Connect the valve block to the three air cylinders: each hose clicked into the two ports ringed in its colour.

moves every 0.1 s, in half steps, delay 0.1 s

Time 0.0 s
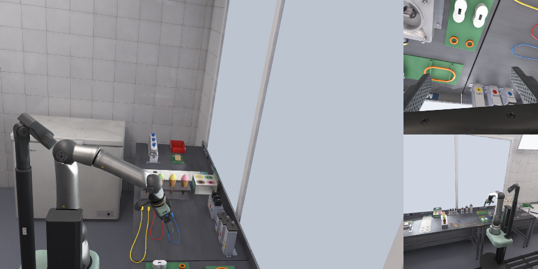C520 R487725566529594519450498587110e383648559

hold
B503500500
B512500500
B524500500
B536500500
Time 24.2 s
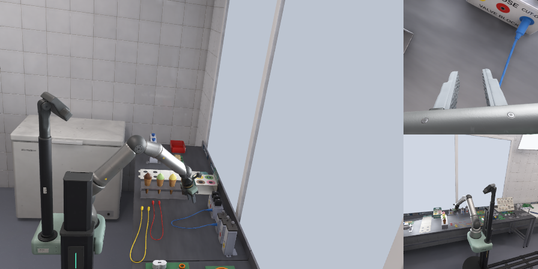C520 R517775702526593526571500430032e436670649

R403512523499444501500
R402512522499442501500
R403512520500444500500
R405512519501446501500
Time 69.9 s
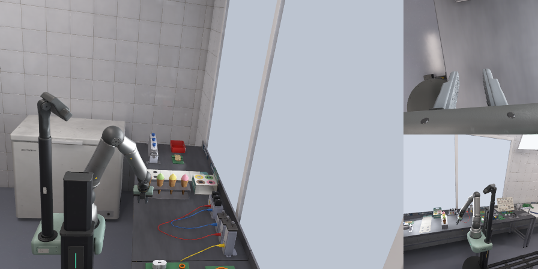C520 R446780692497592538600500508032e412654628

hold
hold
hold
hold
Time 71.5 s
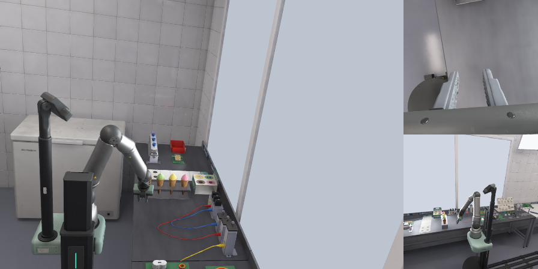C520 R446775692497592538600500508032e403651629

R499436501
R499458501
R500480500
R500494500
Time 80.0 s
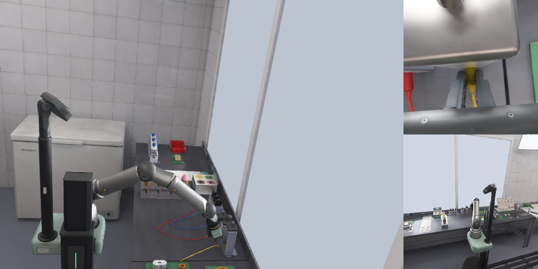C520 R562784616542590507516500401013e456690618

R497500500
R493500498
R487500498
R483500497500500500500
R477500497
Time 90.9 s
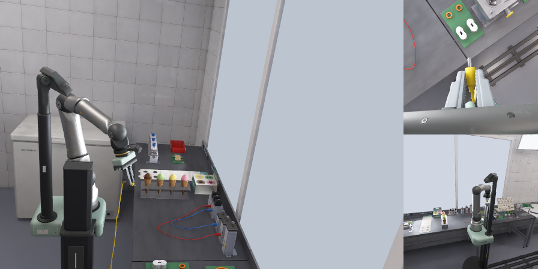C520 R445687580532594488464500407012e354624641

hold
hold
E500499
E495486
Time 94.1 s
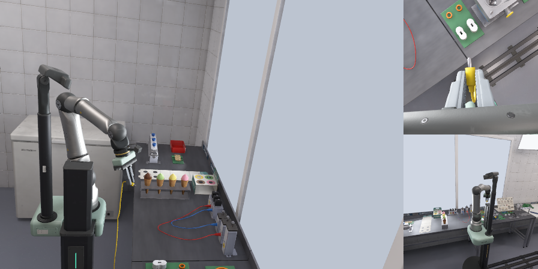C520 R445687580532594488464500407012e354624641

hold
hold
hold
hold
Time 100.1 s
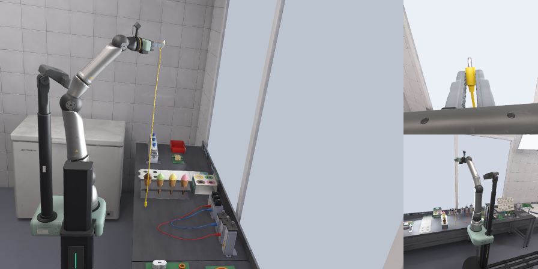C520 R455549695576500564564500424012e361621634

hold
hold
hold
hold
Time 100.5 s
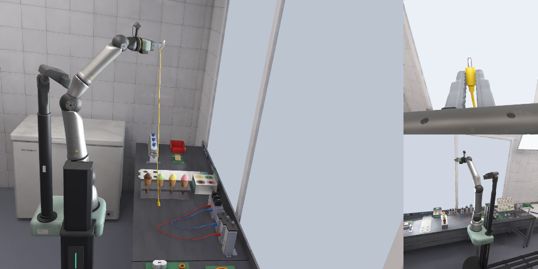C520 R455549695576500565565500424012e361621634

hold
hold
hold
hold
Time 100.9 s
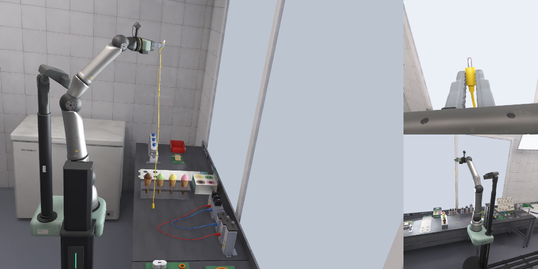C520 R455549695576500565565500424012e361621634

hold
hold
hold
hold
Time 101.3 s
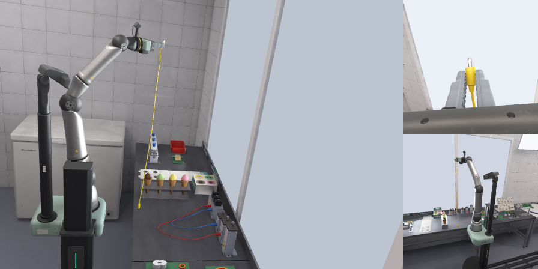C520 R455549695576500565565500424012e361621634

hold
hold
hold
hold
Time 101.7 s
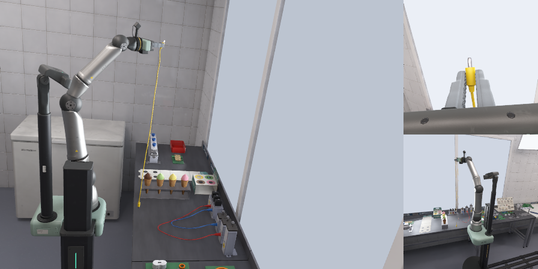C520 R455549695576500565565500424012e361621634

hold
hold
hold
hold
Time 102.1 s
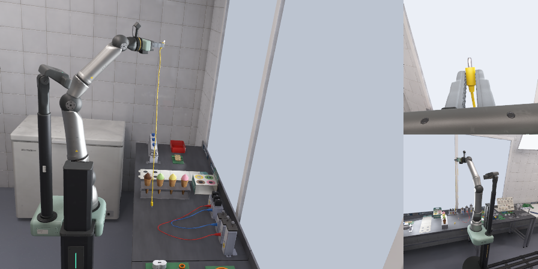C520 R455549695576500565565500424012e361621634

hold
hold
hold
hold
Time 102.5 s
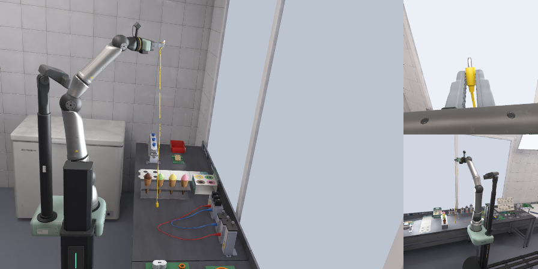C520 R455549695576500565565500424012e361621634

hold
hold
hold
hold
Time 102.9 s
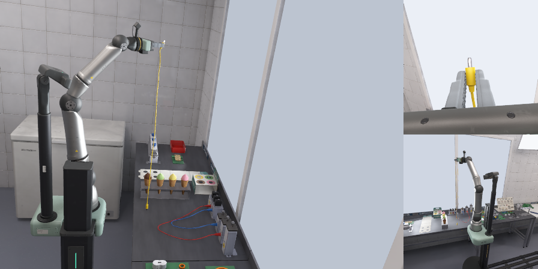C520 R455549695576500565565500424012e361621634

hold
hold
hold
hold
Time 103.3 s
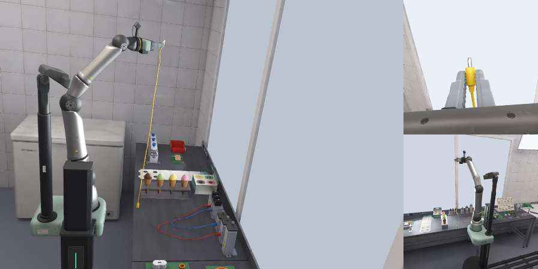C520 R455549695576500565565500424012e361621634

R504500501
R509500502
R518500503501502498500
R524498506
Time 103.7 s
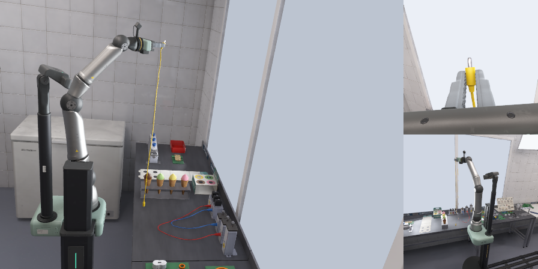C520 R456549695577500564564500423012e361621634

R534500509504504498500
R543500510
R549500512502504497500
R554498512504506495500
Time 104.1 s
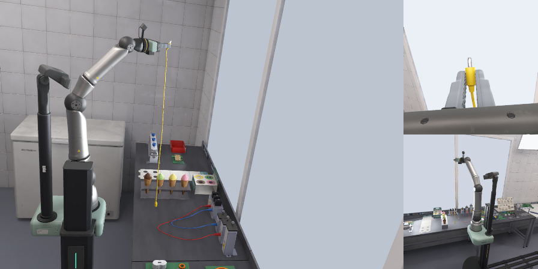C520 R464549697578498562562500422012e366621635

R554498512504506495500
R554500512504504495500
R554500512504504495500
R554500512504506495500
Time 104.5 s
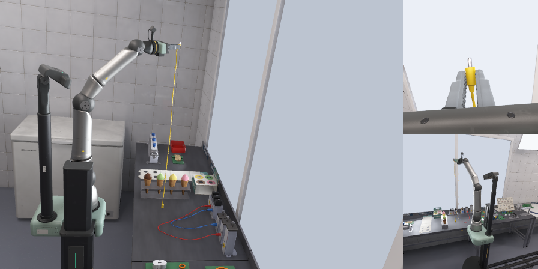C520 R478549700581493559559500419012e378620635

R554500512504506495500
R556500513504504495500
R556502513504504495500
R556502513505504494500
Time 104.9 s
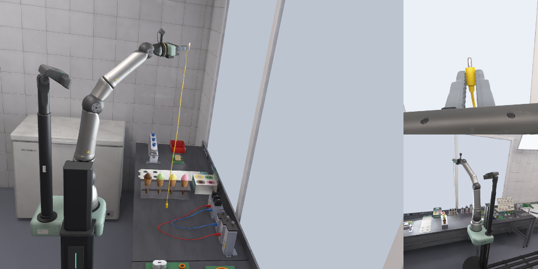C520 R490549703583489555556500417012e389621636

R554504512503506492500
R553504510
R547510511501504498500
R542514507
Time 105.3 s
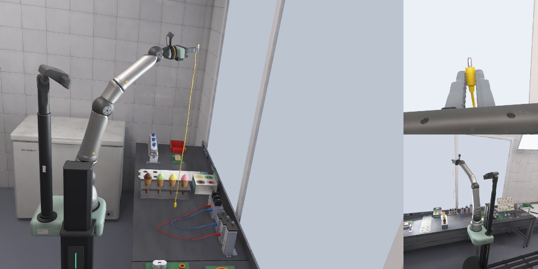C520 R502550705584485552553500415012e399622638

R529516505500504500500
R520516503499504502500
R515514504
R509508502
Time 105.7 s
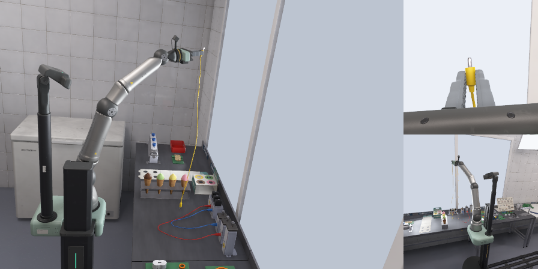C520 R507553706585486550551500414012e402623638

R503504500
Re506502495
hold
hold
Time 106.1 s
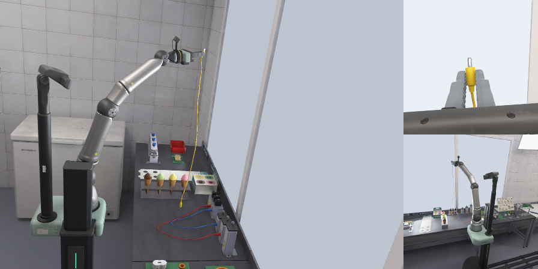C520 R507554706585486550551500414012e403624638

hold
hold
hold
hold
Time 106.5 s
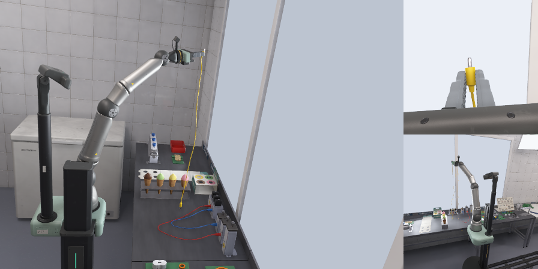C520 R507554706585486550551500414012e403624638

hold
hold
hold
hold
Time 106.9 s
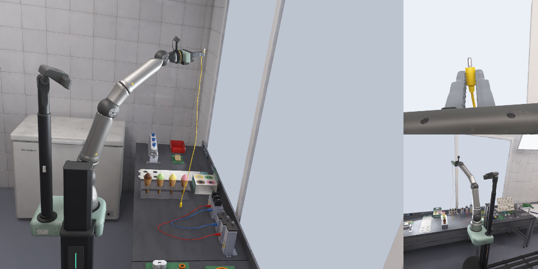C520 R507554706585486550551500414012e403624638

hold
hold
hold
hold
R494500498499500502500
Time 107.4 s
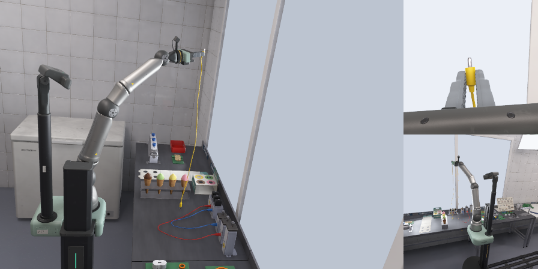C520 R507554706585486550551500414012e403624638

R485500496
R469500491499498502500
R455502486499498504500
R440506479497498508500
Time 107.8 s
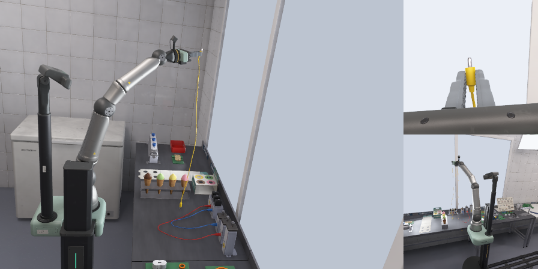C520 R501554704585488551552500414012e396622636

R428512475493496509500
R418518469490498513500
R415528462489500517500
R419544460488500519500
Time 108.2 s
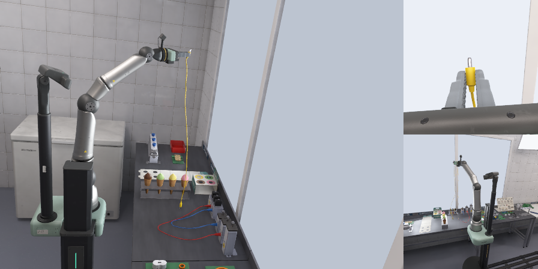C520 R486557699585497553553499415012e380620636

R429560455486500522500
R447574451485500526500
R465586450484502528500e444508500
R480592451482506529500e458508505
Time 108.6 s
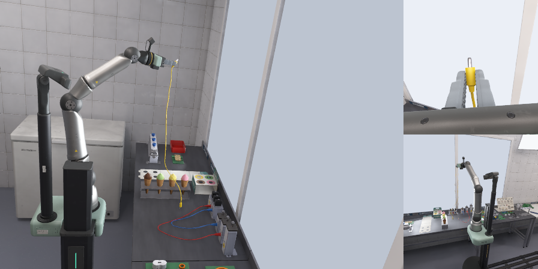C520 R471574687583520552553500415012e358622636

R486594453482510529500e468508505
R492594451482512529500e475508506
R496596449484514531500e479506507
R501596450485514529500e484504508
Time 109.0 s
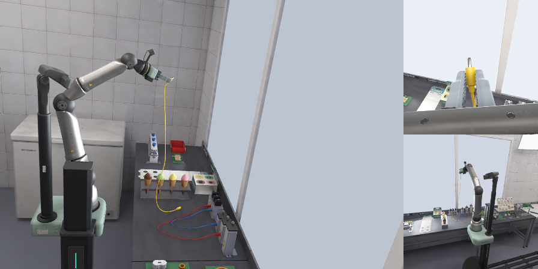C520 R469592678581541542547500411012e352624637

R505594448486514527500e489504507
R508594448488514526500e494504508
R509592446490516525500e498502509
R510592445490516525500e501500508
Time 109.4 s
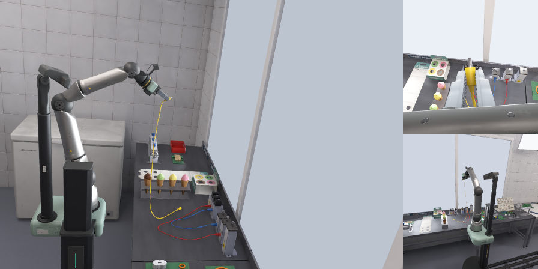C520 R470613666574560529537500407012e349625638

R513590444492516524500
R513590444493516522500
R512590446493516522500
R513590447494514521500e514498508
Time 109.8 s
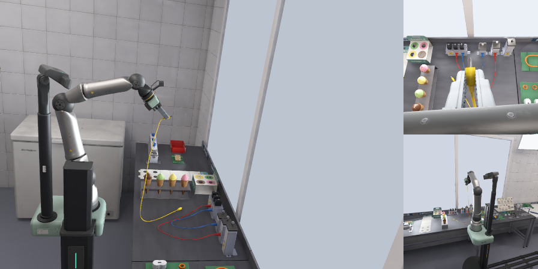C520 R473634654565574517525500403012e350624639

R516590449495514519500
R515588451496512515500
R518588451496510515500
R520588452499510514500
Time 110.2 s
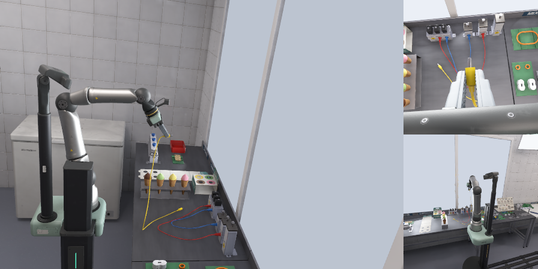C520 R476656641555583508515500401012e355623640

R523588454497510513500
R519580459497508510500e534492499
R518570463498508509500
R518558471499506507500
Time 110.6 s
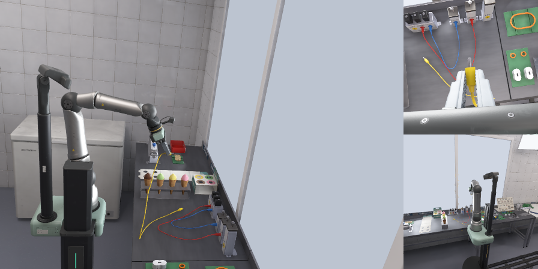C520 R480672633548587504509500400012e361622639

R513546477499504504500
R508530486500502503500
R505516491
R504508495
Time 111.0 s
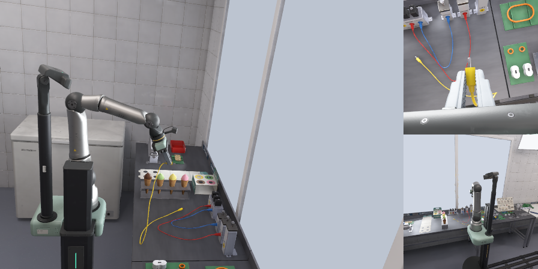C520 R483681629545589503506500400012e366621637

R500502500
hold
hold
hold
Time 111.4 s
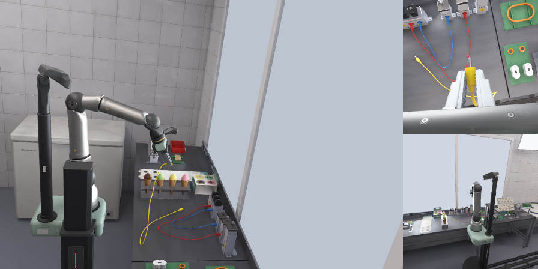C520 R483682628545589503506500400012e367621637

hold
hold
R508504503
R516510505
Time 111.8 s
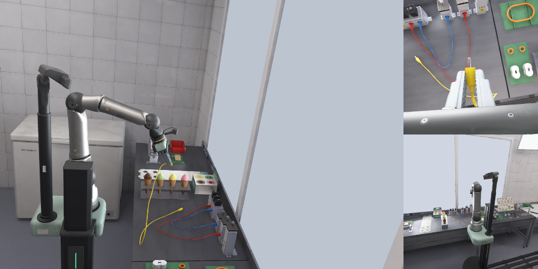C520 R484682629545589503506500400012e367621636

R530520510499500502500
R543528516
R560542521500498503500
R570552521500498503500
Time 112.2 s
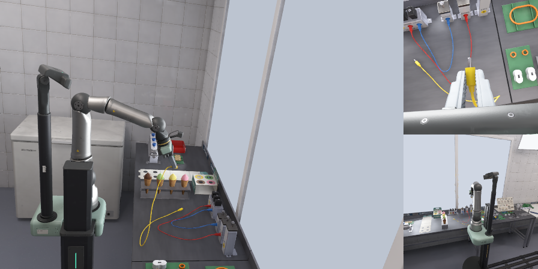C520 R493688632544590503507500400012e378620633

R575562520500498503500
R577566522499496502500
R575572518500496500500
R570578514
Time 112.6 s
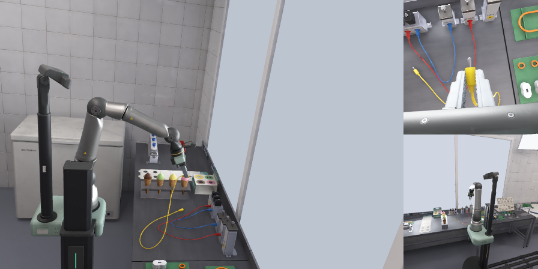C520 R510703636542591504509500400012e399622628

R565582507500498500500e588526477
R562584502
R559588495501498498500
R555590494
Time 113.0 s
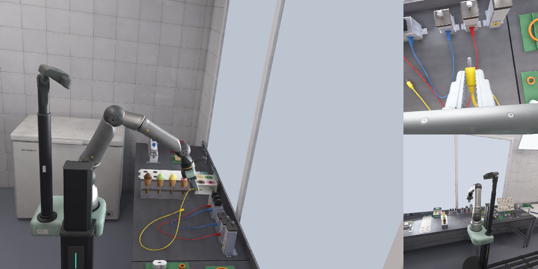C520 R522719637541591504510500401012e414627624

R552590492498498499500
R550592488498496499500
R546592483
R544592476
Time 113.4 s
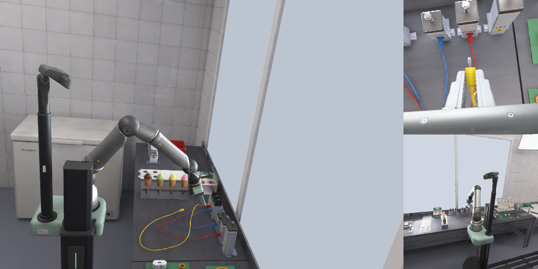C520 R535742634542591505513500401012e435639622

R542590469500498500500
R538588461500496500500
R537586453501498498500
R540584452501498498500
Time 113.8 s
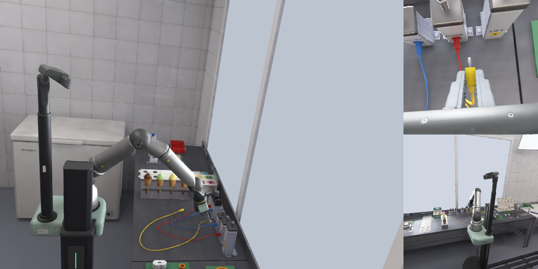C520 R542760627541591506514500401012e446649618

R541580456
R542576462500498497500e541572466
R538564471e534564473
R533548477
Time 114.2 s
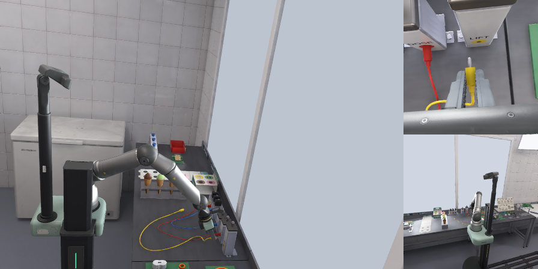C520 R552779617542590507516500401012e458668608

R524530486
R512520491
R505508496
hold
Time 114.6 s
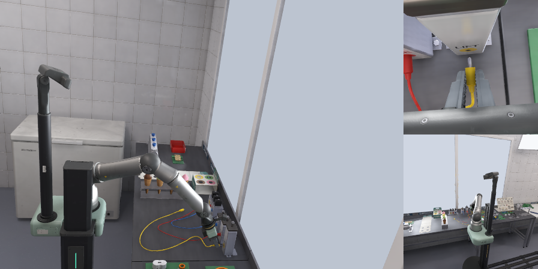C520 R556784615543590507516500401012e461674607

R500498500500498500500
hold
R500500500
hold
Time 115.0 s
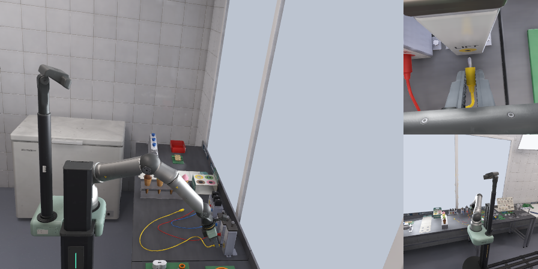C520 R556784615543590507517500401012e461674607

R508500503
R515500504
R518500503
R518500503
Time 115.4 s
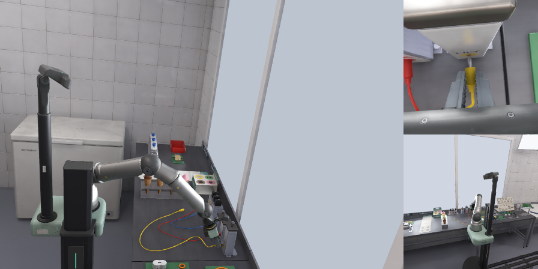C520 R558784616543590507517500401012e462676607

R518500503
R520500503
R525502504
R528502504
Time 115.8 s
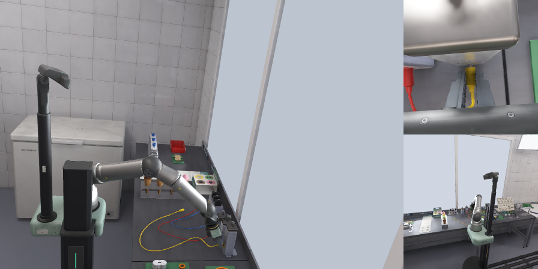C520 R561784616541591507517500401012e463678608

R529502505
R530502503
R528502504
R529502505
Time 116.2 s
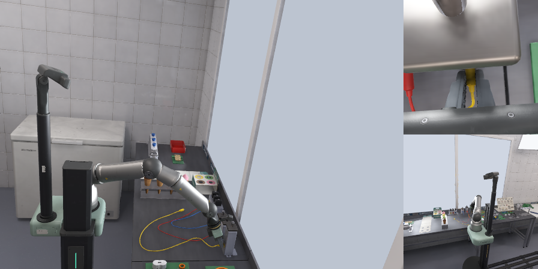C520 R562784616540592507517500401012e464680608

hold
hold
R534500506
R536500505
hold
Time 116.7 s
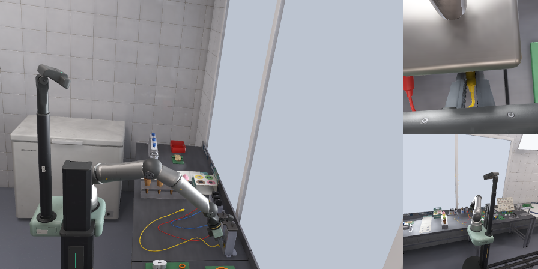C520 R562784616539592507517500401012e464681609

hold
R523500503
R512500501
R503500500
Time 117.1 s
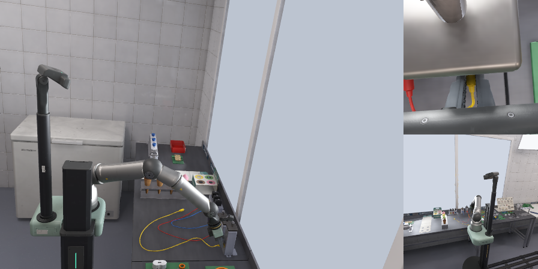C520 R562784616539592507517500401012e464680609

R497500500
R496500499
hold
hold
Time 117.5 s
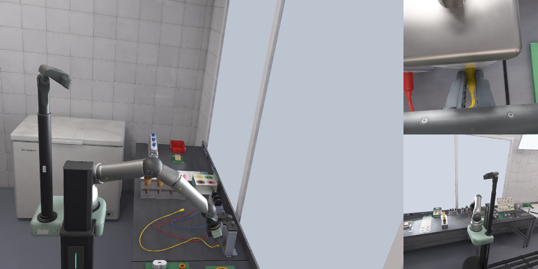C520 R562784616542590507517500401012e463678608

R500500500
hold
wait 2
R500500500500500500520
hold
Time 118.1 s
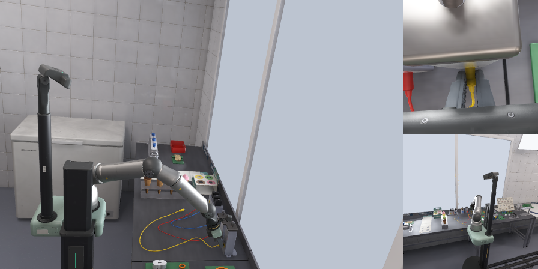C520 R562784616542590507517500401013e463679608

hold
hold
R496496499
R491484498
